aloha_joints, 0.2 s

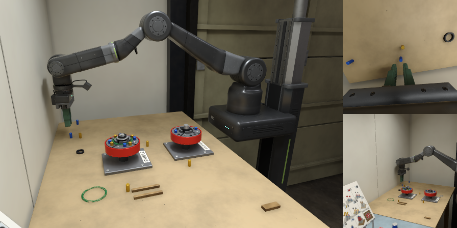R joints 2 74 30 0 76 3, 796 -88 66, 0 0 -100, 9 100 0, 14. Torso joints 477. Base. Camera 691 882 395, -30 -90 -31, -95 31 1
[0.030, 1.286, 0.528, -0.003, 1.326, 0.061, 0.13, 0.477, 0.000, 0.000, 0.000]

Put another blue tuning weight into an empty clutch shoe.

[0.027, 1.286, 0.552, -0.003, 1.302, 0.064, 0.23, 0.477, 0.000, 0.000, 0.001]
